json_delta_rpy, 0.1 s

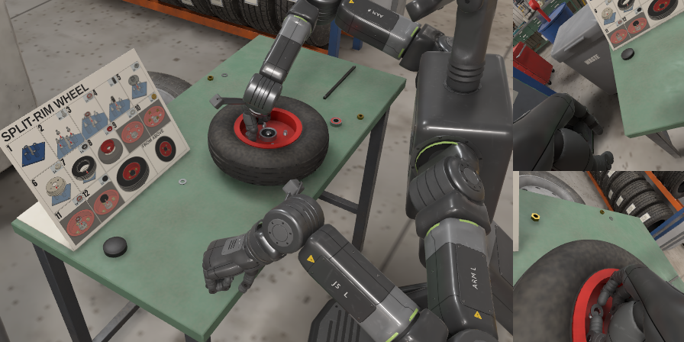R 472 -106 77, 0 0 -100, 37 -93 0, 7, tips 17 31 107, 18 61 108, 6 45 65, -10 42 57, -22 41 52. L 370 420 168, 0 0 -100, -100 1 0, 14, tips 15 -26 124, 15 -68 126, 6 -43 74, -10 -40 66, -21 -39 59. Base. Camera 184 972 940, 18 -73 -66, -97 -24 0

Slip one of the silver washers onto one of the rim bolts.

{"right": {"position": {"x": -1.4, "y": -0.9, "z": -0.9}, "grip": 0.00}}
